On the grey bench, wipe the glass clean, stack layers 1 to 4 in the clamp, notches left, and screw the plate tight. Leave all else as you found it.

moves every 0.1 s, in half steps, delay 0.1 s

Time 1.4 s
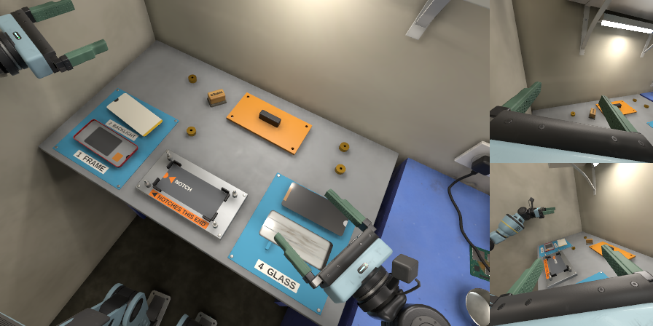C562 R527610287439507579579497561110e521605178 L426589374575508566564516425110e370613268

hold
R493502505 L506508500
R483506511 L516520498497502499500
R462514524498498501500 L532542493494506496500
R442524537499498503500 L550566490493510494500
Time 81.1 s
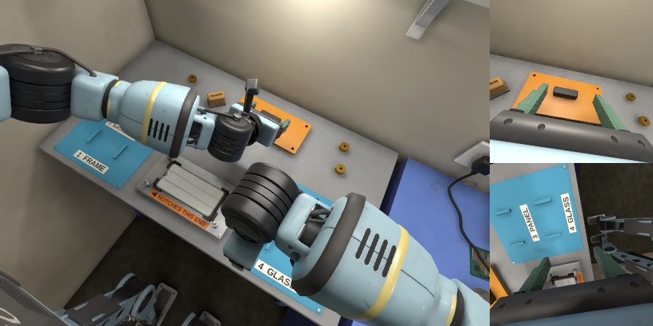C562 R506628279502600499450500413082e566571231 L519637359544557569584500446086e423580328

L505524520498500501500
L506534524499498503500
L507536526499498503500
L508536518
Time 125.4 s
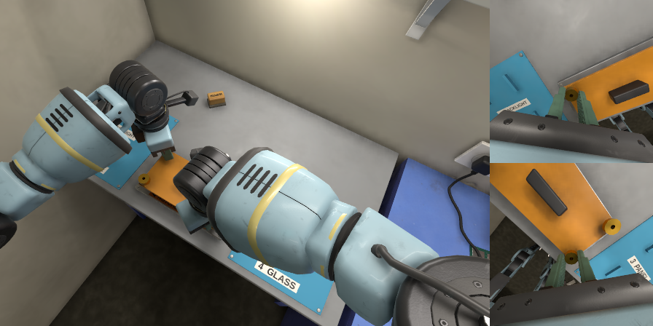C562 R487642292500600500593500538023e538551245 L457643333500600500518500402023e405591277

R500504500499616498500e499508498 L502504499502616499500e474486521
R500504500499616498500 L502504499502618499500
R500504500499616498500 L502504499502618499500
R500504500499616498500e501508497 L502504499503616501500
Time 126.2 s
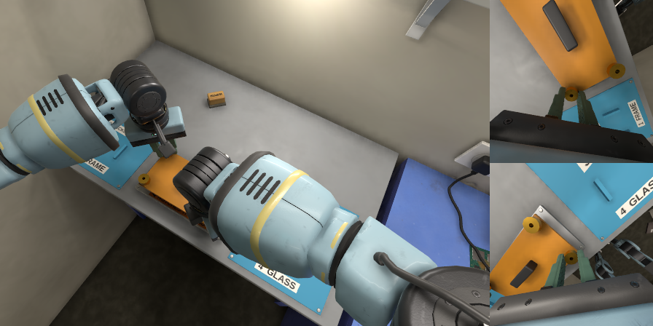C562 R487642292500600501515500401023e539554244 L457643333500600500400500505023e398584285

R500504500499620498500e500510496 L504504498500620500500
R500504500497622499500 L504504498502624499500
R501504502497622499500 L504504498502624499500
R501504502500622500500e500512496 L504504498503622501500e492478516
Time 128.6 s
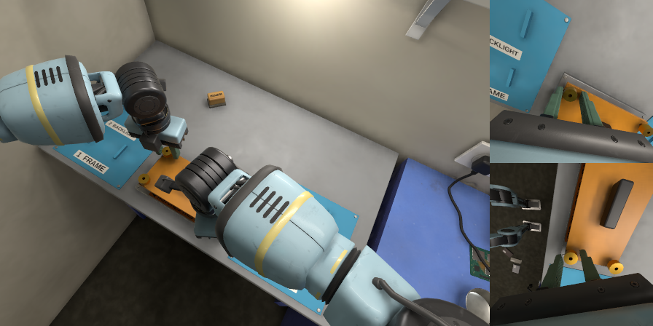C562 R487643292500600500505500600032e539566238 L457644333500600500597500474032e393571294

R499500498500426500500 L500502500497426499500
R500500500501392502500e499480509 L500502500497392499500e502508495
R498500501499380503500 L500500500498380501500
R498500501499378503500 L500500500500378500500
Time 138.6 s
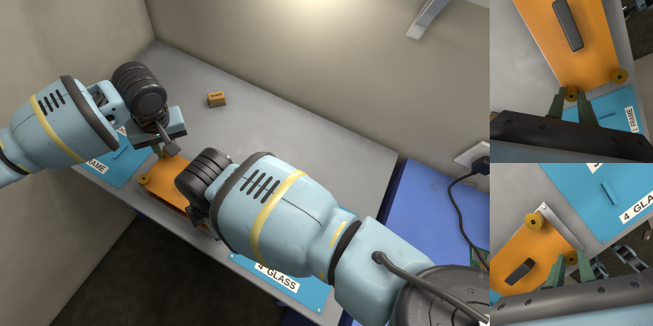C562 R487643292500600500525500403023e538554244 L457644333500600500400500496023e398584285

R500500500499618498500e501510497 L502500499502618499500
R500500500499620498500 L504500498502620499500
R500500500499620498500 L504500498500620500500
R501500502500620500500e500510496 L504500498500620500500
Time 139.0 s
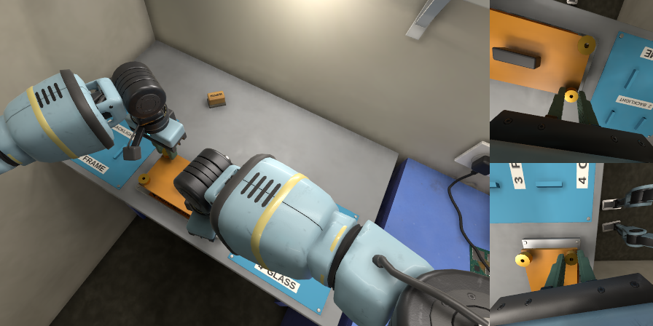C562 R487643292501600500441501419023e539557243 L457644333500600500433500574023e396581288

R501500502500620500500 L504500498502620499500
R501500502499622498500 L504500498502622499500
R501500502499622498500e500512496 L504500498502622499500
R501500502500622500500 L504500498502622499500
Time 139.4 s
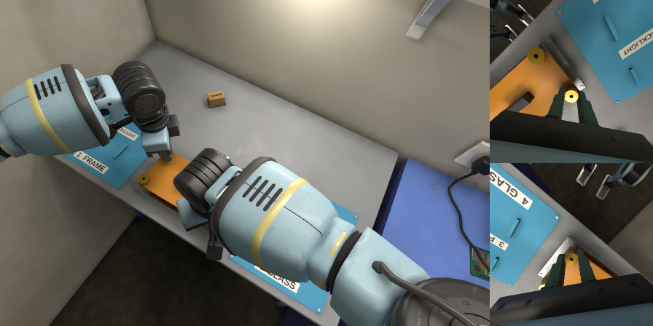C562 R487643292501600500401501485023e539559242 L457644334500600500505500600023e394577291

R501500502500622500500 L505500496502622499500
R503500501499620498500e502512495 L505500496503622501500e498480512
R503500501499620498500 L505500496502622499500
R503500501501620497500 L505500496500620500500
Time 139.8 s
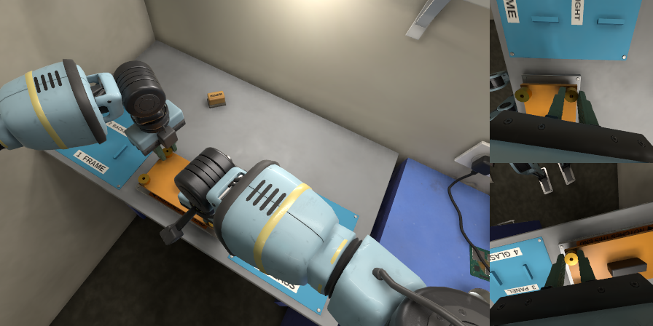C562 R486643292499600500426500567023e539563240 L457644334499600500582500558023e394573293

R503500501498622496500e500516494 L503500497500620500500
R503500501498614496500 L503500497500614500500
R503500501499572498500 L503500497500572500500
L503500497500526500500
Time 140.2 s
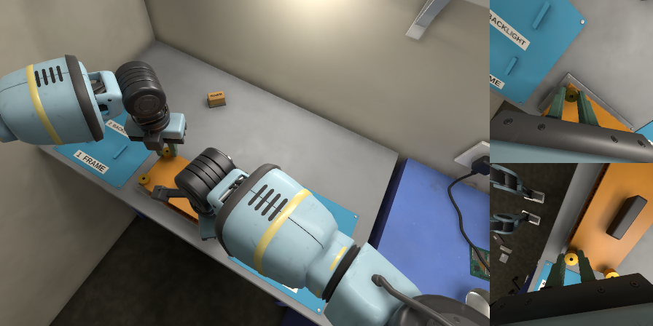C562 R486643292500600500503500600023e539566239 L457644334499600500597501476023e394571295

hold
hold
R503500501500500500510 L503500497499500498510
R503500501500500500509 L503500497499500498509
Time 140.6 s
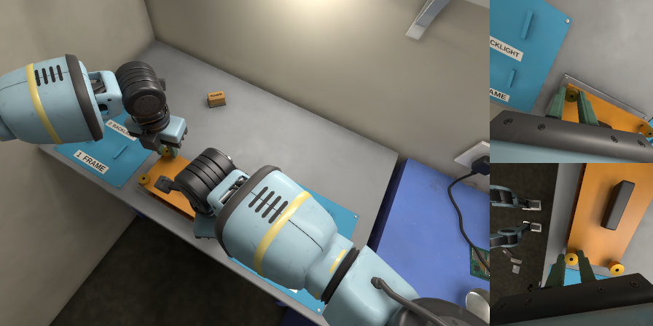C562 R487643292500600500506500600030e539566238 L457644334500600500597500474027e393571295

L503500497500500500500
L500500500
R499500498500472500500 L500500500500472500500
R499500498500424500500e499484507 L499500503500424500500
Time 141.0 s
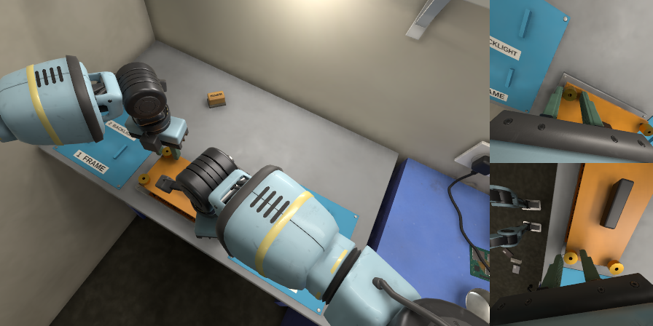C562 R487643292500600500498500600032e540566239 L457644333500600500598500481033e393571294

R500500500500392500500 L500500500498392501500
R500500500501382502500e497480510 L500500500498382501500
R499502498499380503500 L500502500500380500500
R498498501501378502500 L500500500500378500500e498512494
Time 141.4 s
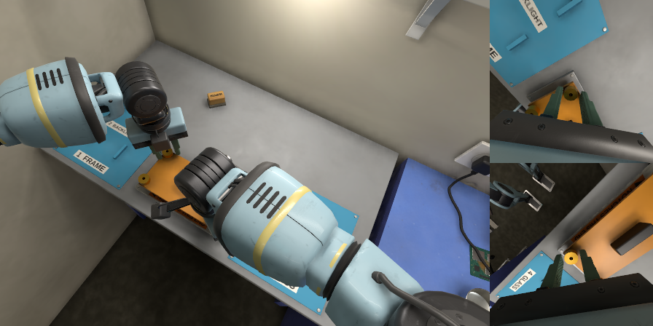C562 R487643292500600500432500573032e539562240 L457644333500600500586501552032e394574292

R498500501501380502500e499484509 L500500500499378498500
R500500500501380502500 L498500501499378498500
R501498502501378502500e499482507 L501498502498380501500
R501502497501378502500 L500500500498380501500
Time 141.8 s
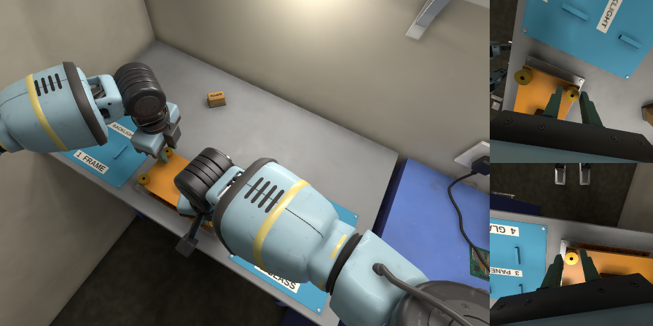C562 R487643292500600500402500481032e539559242 L457644333500600500502500600032e395577291

R501500502501380502500 L500500500500378500500
R500500500500380500500e496486506 L498500501499378498500
R498498501500380500500 L500500500497380499500
R500500500501380502500 L500500500497380499500
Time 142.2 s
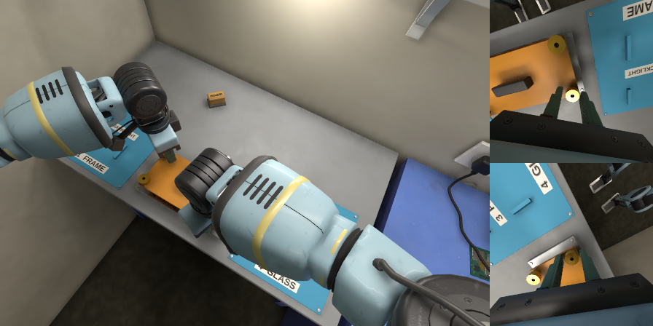C562 R487643292501600500454500411032e538556243 L457644333500600500423500563032e396581287

R499502498501380502500e498488505 L500502500498382501500
R500500500501382502500 L500500500500384500500e508514488
R499498503501384502500 L500500500500384500500
R500500500501386502500 L500500500500384500500
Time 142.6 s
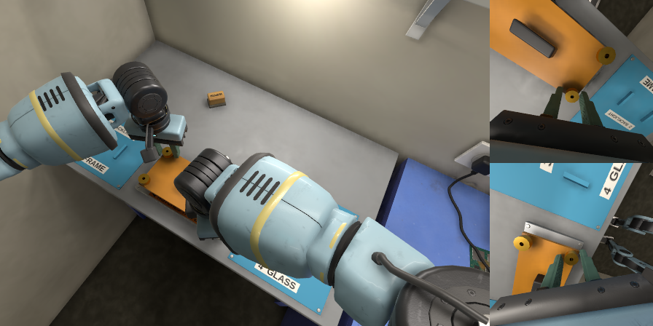C562 R487643292500600500529500404032e538554244 L457644333500600500400500492032e398585284

R502500499500386500500e498490505 L500500500497386499500
R502500499500384500500 L501500502499386498500
R498500501501384502500 L500502500498386501500
R500500500501384502500e499492503 L500500500498384501500e517512482
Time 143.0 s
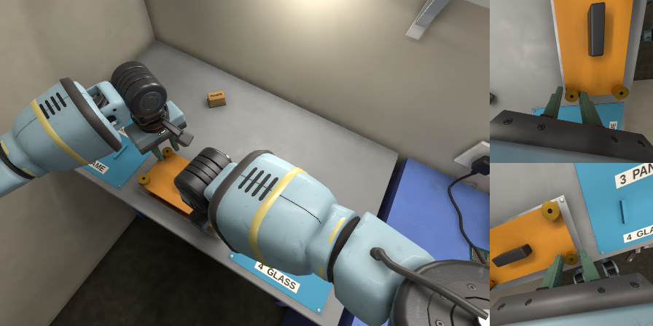C562 R487643292500600500591500459032e538553245 L457644333500600500440500420032e402589280

R500500500501386502500 L500500500500384500500
R500500500501386502500e497490503 L498500501500384500500
R500500500501392502478 L499500498500392500478
R500498500501432502500 L500500500500434500500
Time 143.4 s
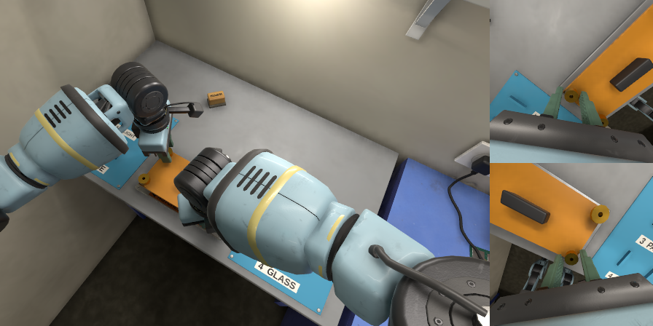C562 R487643292500600500591500541032e537551245 L457644333500600500522500402032e406592276

R500500500500476500500 L500500500500476500500
hold
R500500500500508500500 L500502500500508500500
R500500500500548500500 L502502499500548500500
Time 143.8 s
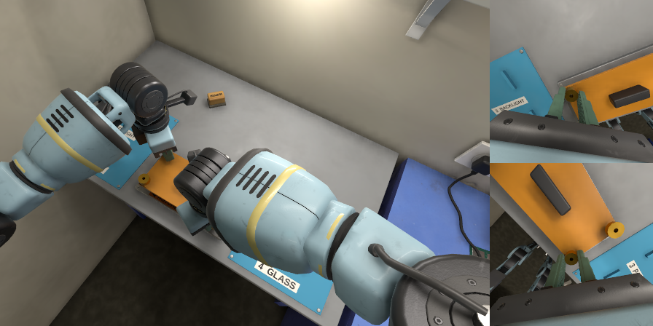C562 R487643292500600500582500557023e537551245 L457644333500600500539500408023e406592275

R500500500499590498500e500502500 L502502499500592500500e478488520
R500500500499610498500 L502502499501612502500
R500500500499614498500 L502502499503616501500
R500500500500616500500e501506497 L502502499502616499500
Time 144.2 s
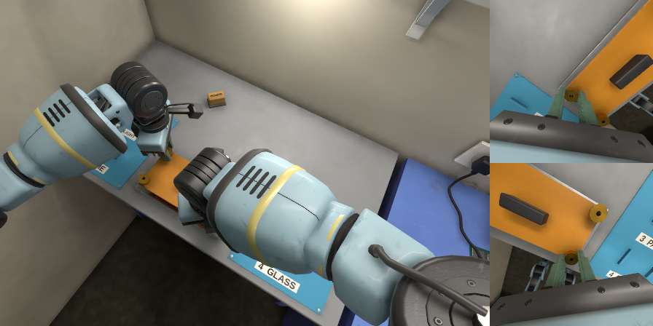C562 R487643292500600500599500486023e538552245 L457644333499600500465500406023e402589280

R500500500499616498500 L502500499502614499500
R500502500499614498500 L502502499500614500500
R500502500499616498500e502506499 L502502499500616500500
R500502500499616498500 L502502499502616499500
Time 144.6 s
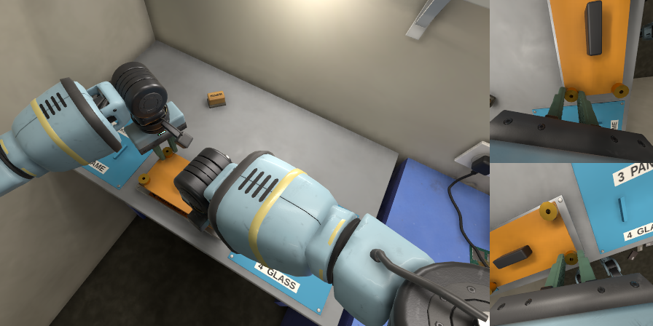C562 R487643292500600500563500422023e538553244 L457644333500600500411500454023e399586284

R500502500499616498500 L502500499502616499500
R500502500499616498500e500508496 L502500499502616499500e488478518
R500502500499618498500 L504502498500620500500
R500502500499620498500 L504502498500620500500
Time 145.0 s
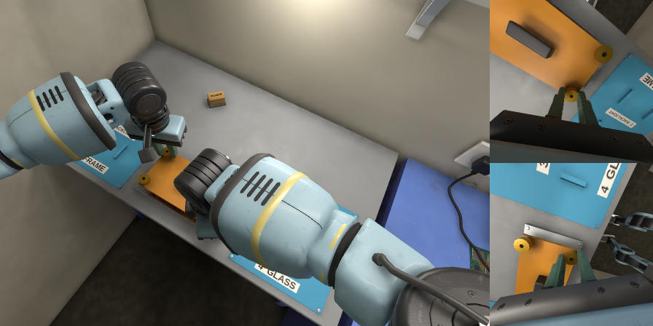C562 R487643292500600500482501402023e538555243 L457644333500600500408500538023e396581287

R501502502500622500500e501512497 L504502498502620499500
R501502502500622500500 L504502498502622499500
R501502502500620500500 L504502498500622500500
R501502502499620498500e500512496 L504502498500622500500
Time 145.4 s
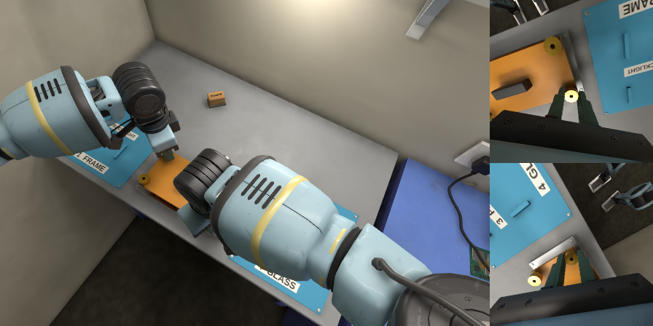C562 R487643292500600500412500453023e539558242 L457644333500600500472500596023e395578290

R501502502499620498500 L506502498502620499500
R501502502499620498500 L506502498502620499500
R501502502499620498500e501514493 L505502496502622499500
R503502501499622498500 L505502496502622499500
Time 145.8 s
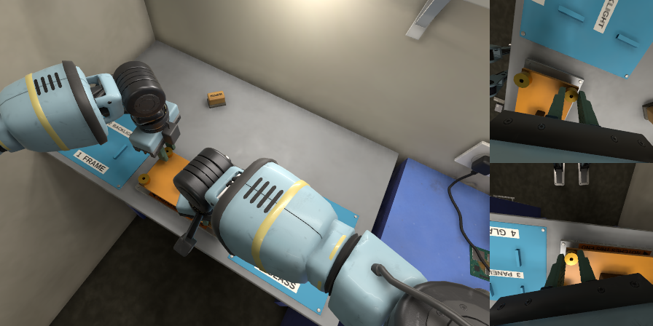C562 R486643292500600500408500539023e539561241 L457644334500600500557500582023e394575292

R503502501501622497500 L505502496502622499500
R503502501501622497500e501516493 L505502496500622500500e500482511
R503502501499620498500 L505502496500620500500
R503502501499594498500 L503502497500594500500
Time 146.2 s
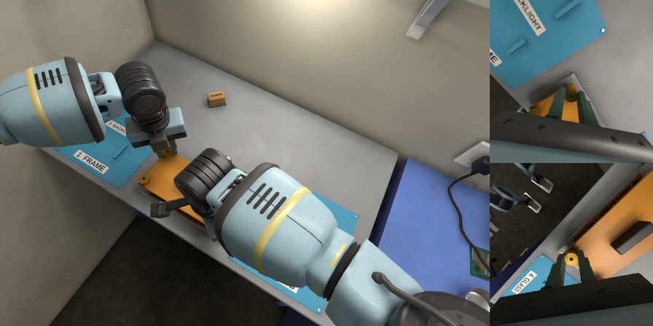C562 R486643292500600500474500597023e539565239 L457644334500600500600500506023e394571294

R503502501499546498500 L503502497500546500500
L503502497500514500500
hold
hold
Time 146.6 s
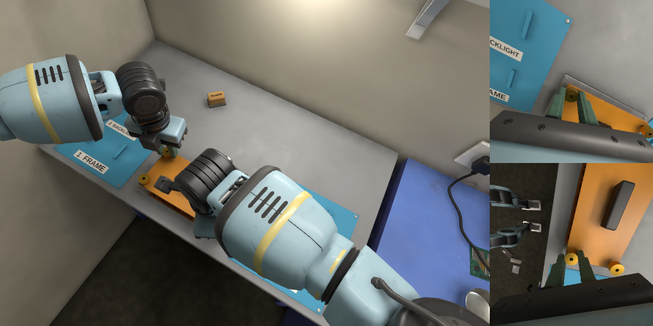C562 R486643292500600500505500600023e539566239 L457644334500600500597501474023e394570295

R503502501499500498510 L503502497499500498510
R503502501499500498509 L503502497499500498509
L503500497500498500500
hold
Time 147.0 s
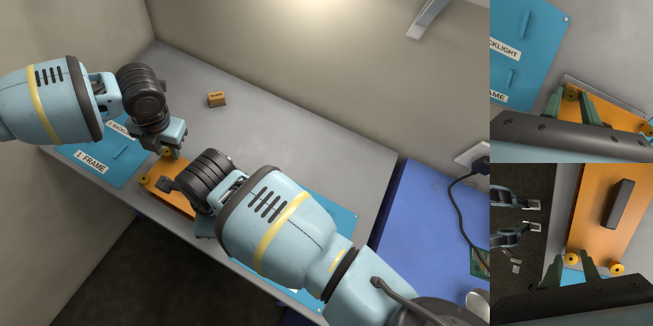C562 R487643292500600500506500600032e539566239 L457645333500600500597500474032e393571295

R499498498501472502500 L500498500500472500500
R499500498501424502500e500484506 L500500500498426501500
R500500500501392502500 L500502500497392499500
R501500502501382502500 L500502500499380498500
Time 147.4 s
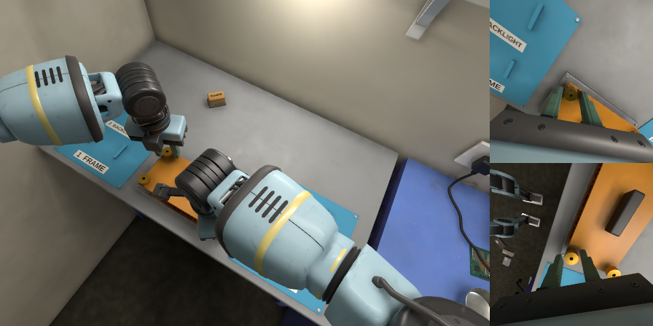C562 R487643292500600501459499591032e539563240 L457644333500600500598500521032e394572294

R499502498498380501500e497484510 L497502499498380501500
R498500501500380500500 L500500500498380501500
R500500500501378502500e497482510 L501500502500378500500e504510494
R502500499499378503500 L500502500500378500500
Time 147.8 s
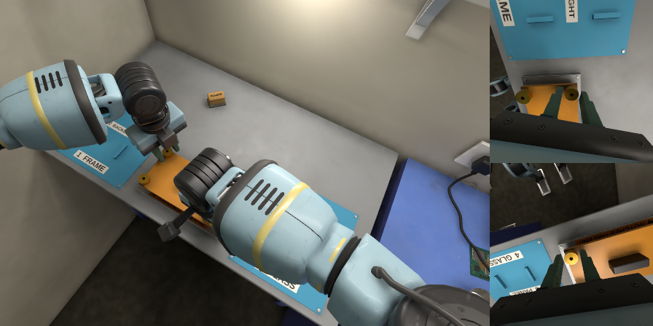C562 R487643292500600500407500536032e539560241 L457644333500600500555500584032e394576292

R500498500501378502500 L500500500500380500500
R500502500501380502500e497486508 L500502500497380499500
R501500502501380502500 L500500500497378499500
R500500500501380502500 L500500500497378499500
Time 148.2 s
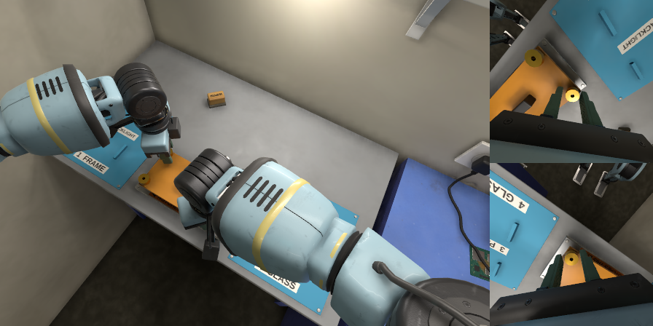C562 R487643292500600500414500450032e539557243 L457644333500600500469500595032e395579289

R499502498501380502500e496488506 L499502498498380501500
R500500500500378500500 L500500500500380500500
R498498501500380500500 L500500500500380500500
R499502498501382502500e498492505 L500502500497382499500e508514488
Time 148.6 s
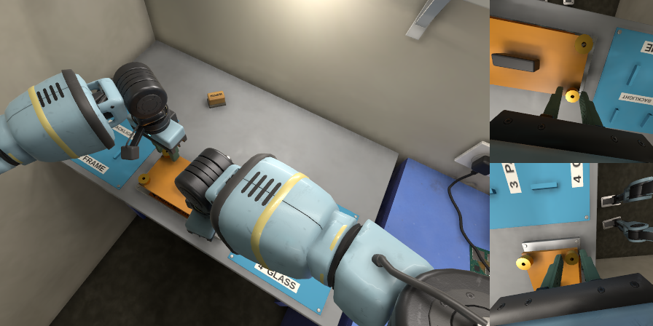C562 R487643292500600500486500401032e538555244 L457644333500600500406500535032e397583286

R500500500501384502500 L500500500497384499500
R501498502501386502500 L499498503500386500500
R500500500501386502500e498492505 L500500500500386500500
R500500500501386502500 L500500500500386500500
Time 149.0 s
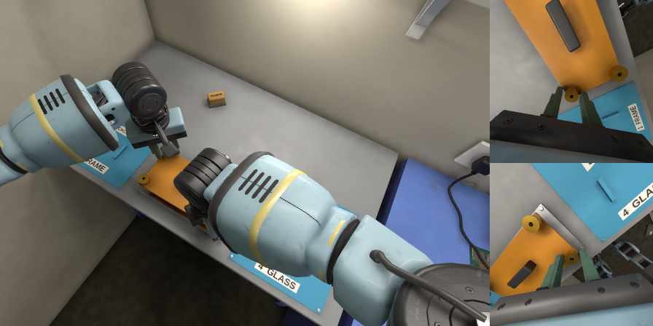C562 R487643292500600500566500425032e538553244 L457644333500600500413500451032e399587283

R500500500501386502500 L500502500498386501500
R500500500501386502500e497492503 L500500500497386499500e517512484
R500500500501384502500 L500500500499384498500
R500500500501384502500 L498500501500384500500
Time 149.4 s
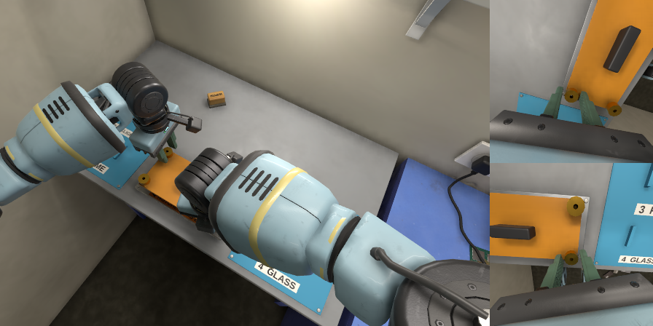C562 R487643292500600500599500511032e537551245 L457644333500600500490500400032e403590279

R499502498500394500478e497494503 L500502500498394501478
R500500500500434500500 L500500500498434501500
R498500501500474500500 L500500500500476500500
hold
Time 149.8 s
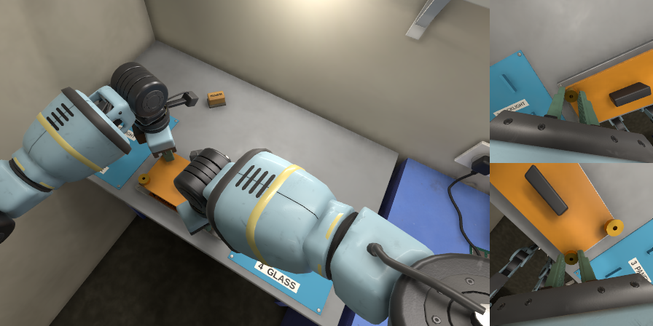C562 R487643292500600500581500558024e537551246 L457644333500600500540500408024e406592276

R501500502500508500500 L500500500500508500500
R501500502500548500500 L500500500501548502500
R501500502500592500500 L500500500503590501500e478488520
R501500502500612500500 L500500500503612501500
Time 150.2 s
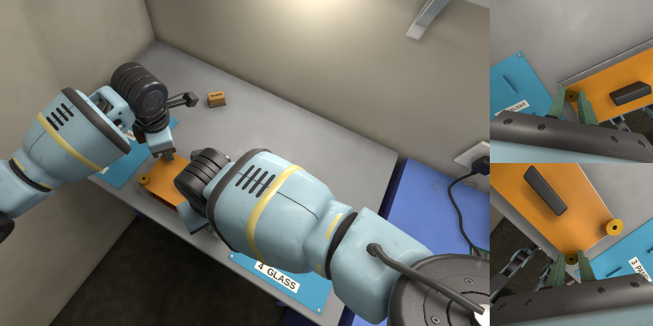C562 R487643292500600500596500528023e537552245 L457644333500600500507500400024e404590278

R501500502499616498500e502502499 L500500500502614499500
R500500500499616498500 L500500500502614499500
R500500500499616498500 L500500500503616501500
R500500500499614498500e501504497 L502500499503616501500
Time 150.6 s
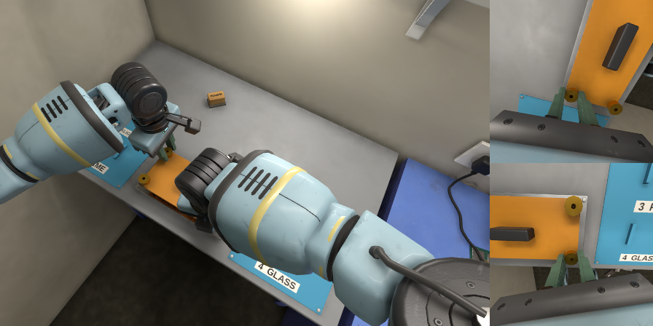C562 R487643292500600500589500455023e538553244 L457645333500600500438500422024e400587282

R500500500499614498500 L502500499502614499500
R500500500499616498500 L502500499502614499500
R500500500499616498500e499508498 L502500499502616499500
R500500500499616498500 L502500499500618500500
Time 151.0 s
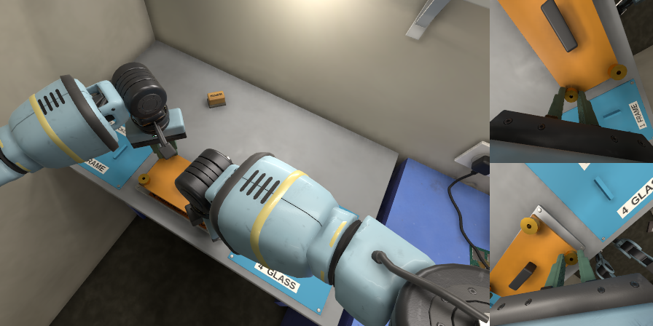C562 R487643292500600501525501403023e538554244 L457645333500600500400500496023e397584285

R500500500497618499500 L503500501500618500500
R500500500497620499500e499510498 L504500500502620499500
R501500502497622499500 L504500500502622499500
R501500502497622499500 L504500498502622499500e493478516
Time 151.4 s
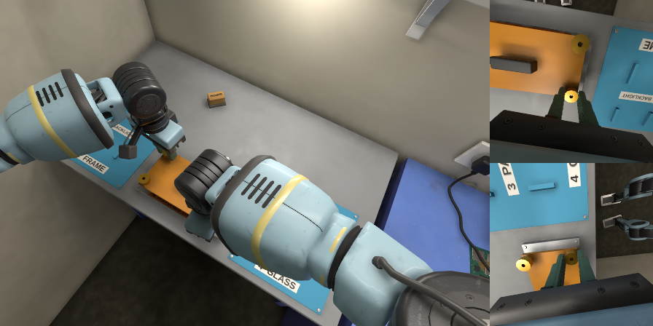C562 R487643292500600500441500419023e539557243 L457645333500600500433500574023e395580289

R501500502499620498500 L504500498502620499500
R501500502499622498500e500510496 L506500498502622499500
R501500502499622498500 L506500498500622500500
R501500502501622497500 L506500498500622500500
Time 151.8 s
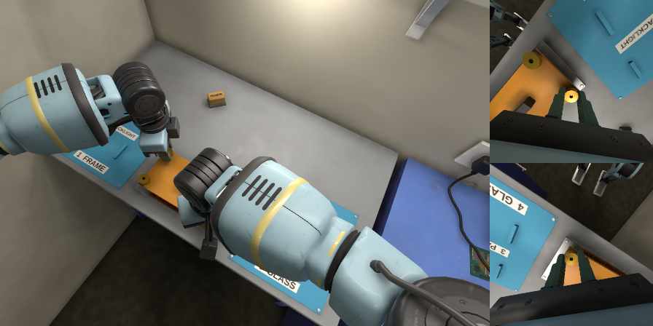C562 R487643292500600499400500496023e539559242 L456645334500600500516500599023e394576291

R501500502501622497500e504514494 L505500496502622499500
R503500501499622498500 L505500496502622499500
R502500499499622498500 L503502497500622500500
R502502499499622498500e501514491 L504502498500622500500
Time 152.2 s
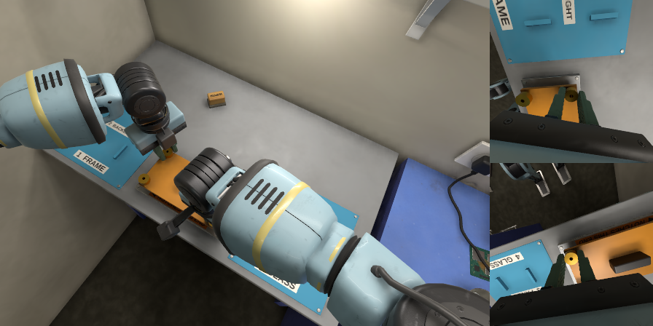C562 R487643292500600500443500582025e539563240 L457645333499600499592501539024e394573293

R500502500499622498500 L503500501502622499500
R500502500499596498500 L503500501502596499500
R500502500499548498500 L503500501501550497500
L504500500
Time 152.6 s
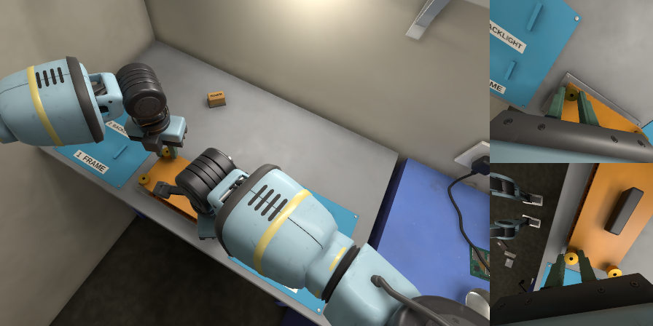C562 R487643292500600500504500600024e539566239 L457645333499600500597501475024e394571294

R500502500500502500500
hold
hold
hold
